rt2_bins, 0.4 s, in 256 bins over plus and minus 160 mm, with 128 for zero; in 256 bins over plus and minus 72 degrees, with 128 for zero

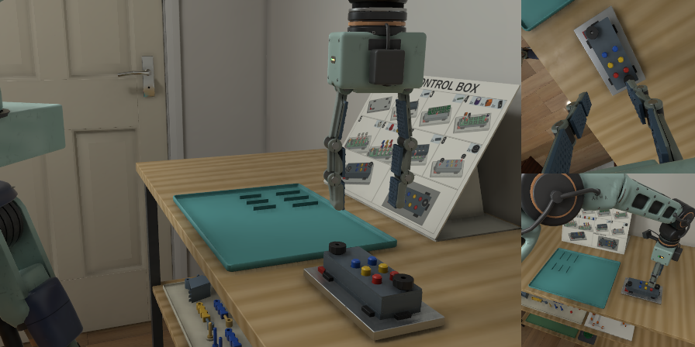R 652 -22 165, 0 0 -100, 92 40 0, 60. Base. Camera 708 -655 338, -28 93 -24, 96 29 0

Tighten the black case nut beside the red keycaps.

1 128 128 128 128 128 128 144 128 128 128
